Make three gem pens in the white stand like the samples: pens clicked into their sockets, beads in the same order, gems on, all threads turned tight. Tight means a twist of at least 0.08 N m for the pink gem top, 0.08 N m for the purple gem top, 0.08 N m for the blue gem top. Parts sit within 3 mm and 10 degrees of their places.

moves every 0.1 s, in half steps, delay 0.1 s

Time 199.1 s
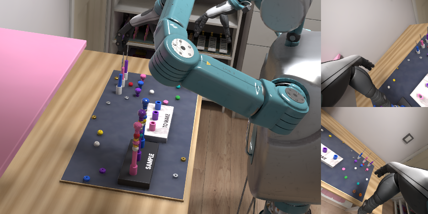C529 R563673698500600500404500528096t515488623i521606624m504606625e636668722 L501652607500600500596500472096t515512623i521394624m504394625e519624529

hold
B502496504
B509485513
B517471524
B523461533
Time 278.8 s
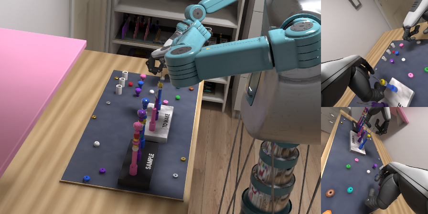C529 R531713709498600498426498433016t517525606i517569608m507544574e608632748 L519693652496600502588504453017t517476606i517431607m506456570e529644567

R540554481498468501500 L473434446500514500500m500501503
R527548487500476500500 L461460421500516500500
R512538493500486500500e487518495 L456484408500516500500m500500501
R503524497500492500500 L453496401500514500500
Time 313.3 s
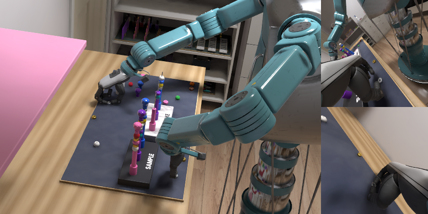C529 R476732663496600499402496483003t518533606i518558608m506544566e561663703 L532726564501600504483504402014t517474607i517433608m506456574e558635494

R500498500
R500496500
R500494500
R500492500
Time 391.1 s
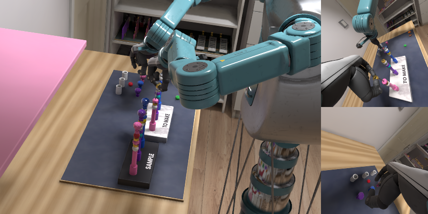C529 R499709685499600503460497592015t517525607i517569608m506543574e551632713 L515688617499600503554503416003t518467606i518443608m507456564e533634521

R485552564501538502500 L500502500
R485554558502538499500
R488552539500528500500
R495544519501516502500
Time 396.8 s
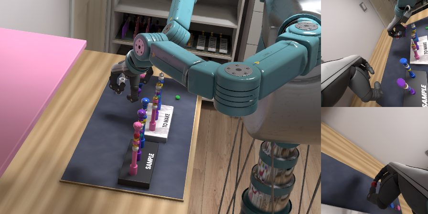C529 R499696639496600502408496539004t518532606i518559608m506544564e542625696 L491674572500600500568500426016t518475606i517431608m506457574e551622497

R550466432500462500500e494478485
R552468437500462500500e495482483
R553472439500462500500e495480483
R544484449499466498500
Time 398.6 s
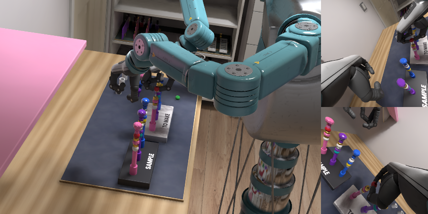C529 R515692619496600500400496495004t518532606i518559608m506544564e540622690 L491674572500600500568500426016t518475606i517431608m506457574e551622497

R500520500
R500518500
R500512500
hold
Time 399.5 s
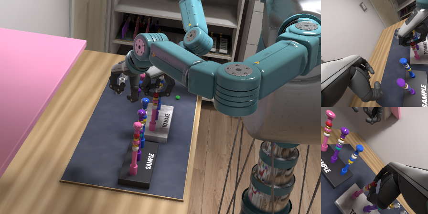C529 R515696619496600500400496495004t517532606i518559609m506544564e540625689 L491674572500600500568500426016t518475606i517431608m506457574e551622497

Rt500498500i500502499
Rt500497500i500502499
R500496500t500496501i500503500
R500482500t499493500i499508500m500499504e499482503
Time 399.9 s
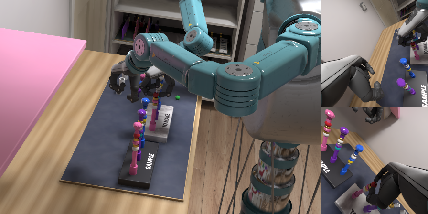C529 R515696619496600500400496496008t518530607i518562608m506544564e540625689 L491674572500600500568500426016t518475606i517431608m506457574e551622497

R500466500500498500500t499496500i499507500m500500506e498472505
R499460498m500499507e499470507
R500464500m500500506
R500476500
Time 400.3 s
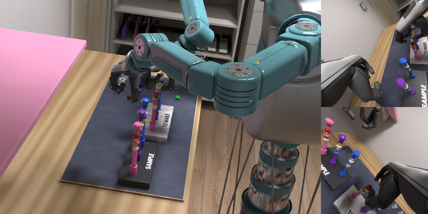C529 R515690618496600500400496495016t517525607i517569608m506544571e540621690 L491674572500600500568500426016t518475606i517431608m506457574e551622497

hold
Rm500500501
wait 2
Rt501500501i500501502m500500501
Rt501494508i499508510m499501512
Rt501481516i501522517m498512533
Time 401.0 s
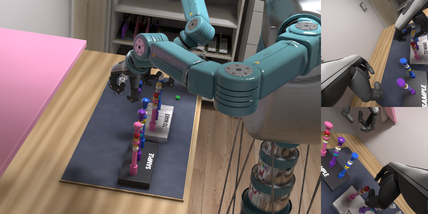C529 R515688618496600500400496495016t517525607i517569608m506543574e540619690 L491674572500600500568500426016t518475606i517431608m506457574e551622497

Rt500470516i503530514m498541547
Rt501471509i504524506m499555539
Rt499481501i504512500m500546518
Rt497491498i502506498m500526502
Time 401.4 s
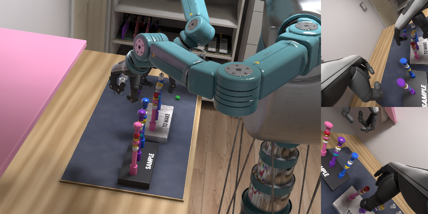C529 R515688618496600500400496495076t518497625i519600626m504576622e540619690 L491674572500600500568500426016t518475606i517431608m506457574e551622497

Rt497496499i501504499m500514500
Rm500508500
hold
hold
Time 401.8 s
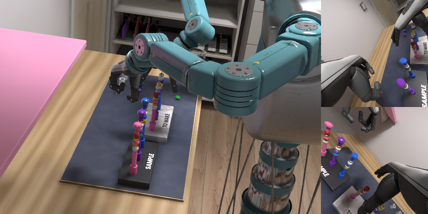C529 R515688618496600500400496495096t515488623i521606624m504605626e540619690 L491674572500600500568500426016t518475606i517431608m506457574e551622497

Lt500501501i500499502m500500501
Lt500506509i499492510m500499512
Lt502519517i500478517m499488533
Lt499530516i502470514m498459547
Lt498531508i504476506m498445539
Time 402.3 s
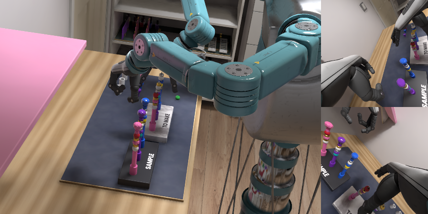C529 R515688618496600500400496495096t515488623i521606624m504606625e540619690 L491674572500600500568500426027t518481615i516421619m506456587e551622497

Lt498519501i503489500m499454519
Lt498508499i503494499m500474503
Lt499503499m500486499
hold
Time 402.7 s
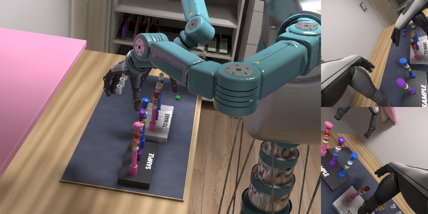C529 R515688618496600500400496495096t515488623i521606624m504606625e540619690 L491674572500600500568500426096t516510624i520397625m504401626e551622497

hold
Lm500499500
hold
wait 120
R500474500500498500500t500506501i500498501m500498500
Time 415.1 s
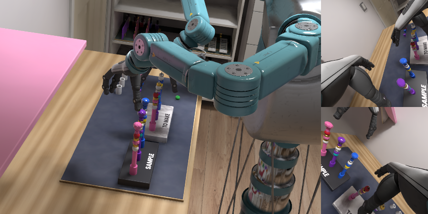C529 R515688618496600500400496495096t515488623i521606624m504606625e540619690 L491674572500600500568500426096t515512623i521395624m504394625e551622497

R499450507500492500500t500512501i500492501m500492500
R496444538500486500500t500515501i500489501m500488500
R493456572499480498500t500513500i500487500m500488500e532460593
R489474595499478498500t500512500i500489500m500488500e546468613
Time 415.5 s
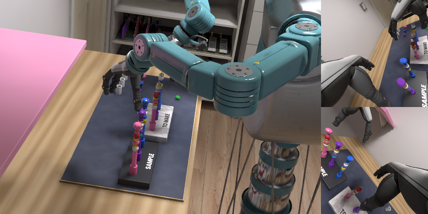C529 R514679624496600500401496488080t515501624i521596625m504597625e542614696 L491674572500600500568500426096t515512623i521395624m504394625e551622497

R489490604501480497500t500513500i500488500m500488500e556482611
R490506606501482497500t500514500i500488500m500488500e564496603
R489516604500480500500t500512500i500488500m500488500e570502597 L500500500
R489526604500480500500t500503500i500489500m500488500 Le498494501
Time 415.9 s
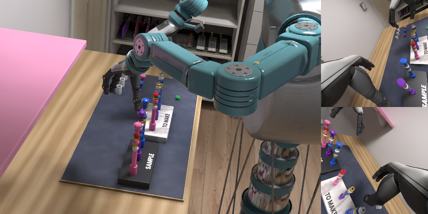C529 R512677645497600500404497473051t515516624i521581625m504583625e553610718 L491674572500600500568500426096t515512623i521395624m504394625e551622497

R488534602501482497500t500502500i500495500m500495500
R488540598502482499500t500502500i500496500m500495500
R491552594502482499500
R491554593501482497500i500497500m500498500
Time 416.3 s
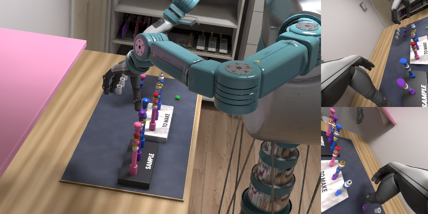C529 R510685666498600500408498460038t515520624i521573625m504574625e568612734 L491674572500600500568500426096t515512623i521395624m504394625e551621497

R489554593501480497500i500499500m500499500
R491552593500480500500t500503500i500498500m500499500e534516520
R491552593500480500500t500501500i501500500e531526518
R491554593502480499500e522526512
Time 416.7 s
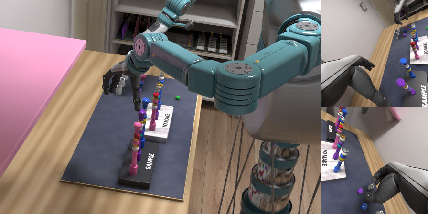C529 R508696686499600499415499448034t515522625i521571625m504572625e577615740 L491674572500600500568500426096t515512623i521395624m504394625e551621497

R489554593502482499500i500501500e519536509
R490556591502482499500e518552506
R491558584500480500500e508556499
R496554558500484500500
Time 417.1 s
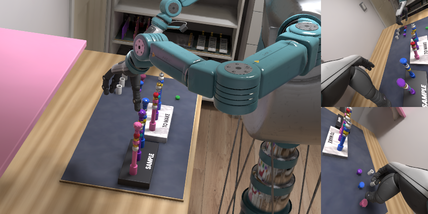C529 R506708705500600500422500437034t515522624i521572625m504572625e582623742 L491674572500600500568500427096t515512623i521395624m504394625e551621497

R497546529501490502500
R497528510
hold
hold
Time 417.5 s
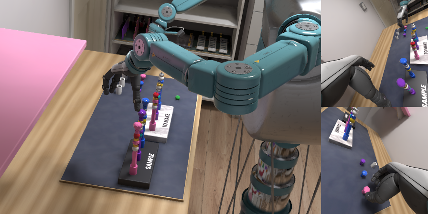C529 R505716712500600500426500432034t515522624i521572625m504572625e581631741 L491674572500600500568500426096t515512623i521395624m504394625e551621497

hold
hold
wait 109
L507478512500502504500t500491501i500507501m500504500
L518462529499504507500t500486501i500513501m500509500
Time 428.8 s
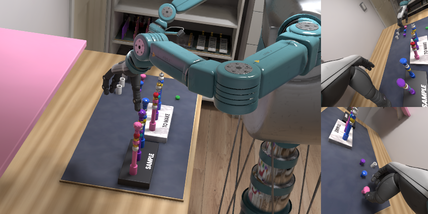C529 R505716712500600500426500432034t515522624i521572625m504572625e581631741 L491674572500600500568500426096t515512623i521395624m504394625e551621497

L539480558496508512500t500484501i500514501m500512500
L555510581494512518500t499487500i500512500m500512500
L562528593493514520500t500487500i500511500m500512500
L562532593492514523500t500486500i500511500m500512500
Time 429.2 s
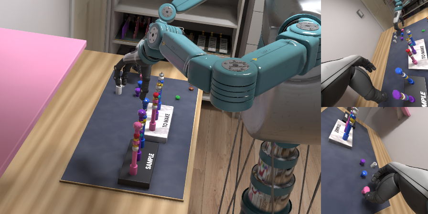C529 R505716712500600500426500432034t515522624i521572625m504572625e581631741 L498671583491600497563503423073t515496624i521410626m504405625e548621499

L562534593494516522500t500486500i500512500m500512500
L562536593494516522500t500489500i500512500m500512500
L562536593493514520500t500491500i500511500m500512500e449544586
L562536593494514522500t500499500i500506500m500512500e452544600
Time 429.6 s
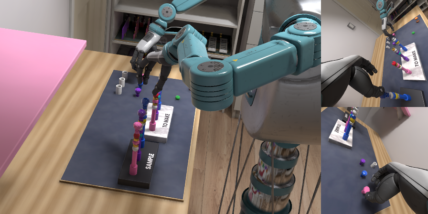C529 R505716712500600500426500432034t515522624i521572625m504572625e581631741 L511678603475597494554509416043t515480624i521424626m504420625e538628512

L562534593494514522500t500498500i500504500m500505500
L561534590492514523500t500501500m500500499
L554538579491516525500t500493499i500506499m500501499
L547540563492518527500t500499500i500501500m500502500
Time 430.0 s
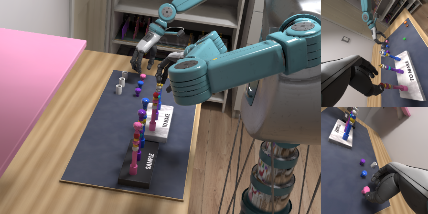C529 R505716712500600500426500432034t515522624i521572625m504572625e581631741 L523685622460591493543512411032t515477624i521431626m504429625e529639534

L531540533491520530500t500495499i500503499m500502500e501526554
L518540506491522530500t501489497i500506498m500504499
L505538485489522531500t500501500i500498500m500501500
L498538475489522531500
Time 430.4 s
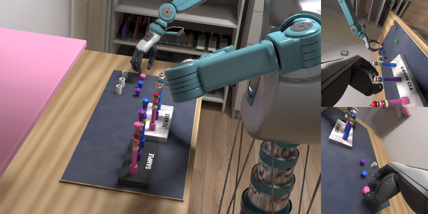C529 R505716712500600500426500432034t515522624i521572625m504572625e581631741 L530693630440580494528514405023t515471623i521436624m504431625e529645547

L494538470490520532500m500499501
L493538468491520532500
L496538469489522531500e507504480
L493538468489520531500e513512473
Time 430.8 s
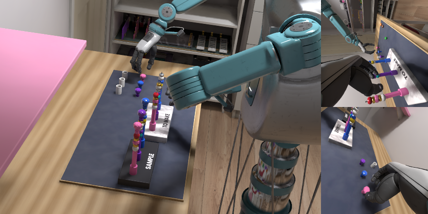C529 R505716712500600500426500432034t515522624i521572625m504572625e581631741 L529701625423564499510511401028t515475624i521432625m504432625e531648542

L492538469490520532500e524526458
L493538468491520530500e533534450
L494532474493516525500e528526458
L493524483494512518500e519518473
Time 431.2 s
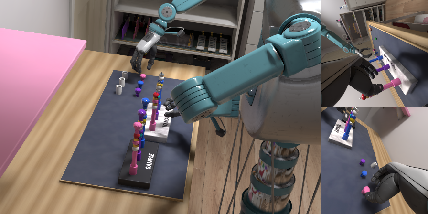C529 R505716712500600500426500432034t515522624i521572625m504572625e581631741 L527708619411545508493504400028t515475624i521432625m504432625e535652534

L495512493
L497504497499502503500
hold
L500500500
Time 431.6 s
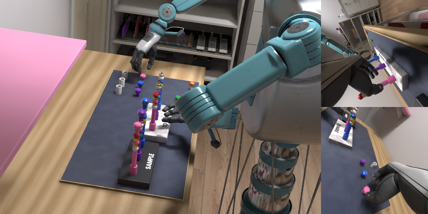C529 R505716712500600500426500432034t515522624i521572625m504572625e581631741 L526711616408538512487500401028t515475624i521432625m504432625e538655531

hold
hold
R500516500 L486504503e506504493
R500532500 L474508504e510508487
R500538500 L467508503e507502491
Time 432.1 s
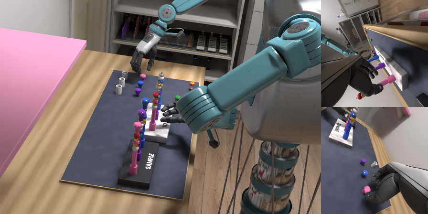C529 R505718712500600500426500432034t515522624i521572625m504572625e581631741 L524711617408537512488500401028t515475624i521432625m504432625e538655530

R500532500 L468504502
R498518501 L474500504
L477500503
R500500500 L486500502
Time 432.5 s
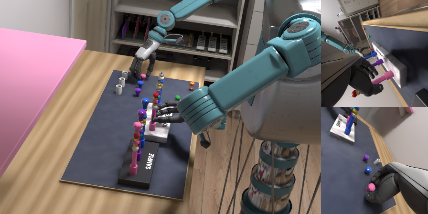C529 R505724712500600500426500432034t515522624i521572625m504572625e580635739 L518712618408538512488500401028t515475624i521432625m504432625e539654529

hold
hold
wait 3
L501500502
hold
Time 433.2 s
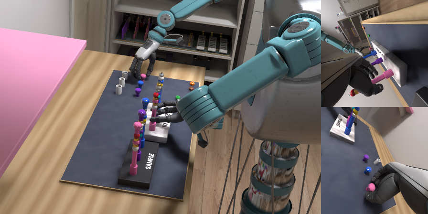C529 R505723712500600500426500432034t515522624i521572625m504572625e580635739 L516712618408538512487500401028t515475624i521432625m504432625e538654529

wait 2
Rt500505500i500495500m500495500 L502500499t500496500i500504500m500505500
hold
Rt500505500i500495500m500495500 Lt500496500i500504500m500505500
Rt500505500i500495500m500495500 Lt500496500i500504500m500505500
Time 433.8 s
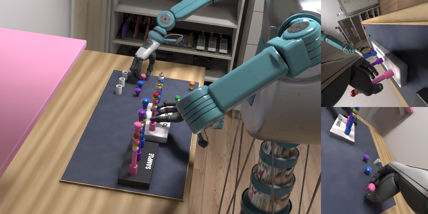C529 R505723712500600500426500432028t516525625i521568625m504568625e580635739 L517712618408538512487500401023t515472624i521434625m504435625e538654529

Rt500504500i500495500m500495500 Li500504500m500505500
Rt499504500i500495500m500495500 Lt500497500i500504500m500505500
Rt499500500m500495500 Lt500497500i500505500m500505500
Ri500500499m500497500 Lt500497500i500505500m500505500
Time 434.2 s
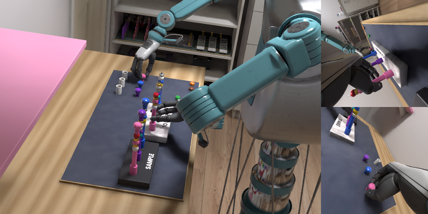C529 R505723712500600500426500432019t515529625i521564626m504563625e580635739 L517712618408538512487500401014t515469624i521439625m504441625e538654529

Rt501505498i500497499m500499499 Lt500497500i500505500m500501500
Rt501510498i500496499 Lt500501500
Rt501507498i500497499m500500499 Lt501488496i499507497m500505497
Rt500505499i500496499 Lt502475490i499515493m501510495
